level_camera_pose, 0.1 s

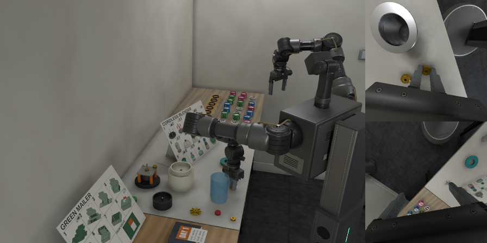R 554 711 1988, 0 100 0, -78 0 -63, 110. L 255 1078 1543, 1 100 0, 60 0 -80, 20. Base. Camera 1092, 0 42 91, 100 0 0
R638678747500600500422500437110 L564769636501600500560500420020 B500500500

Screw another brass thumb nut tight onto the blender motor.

L564764636500600500564500423000
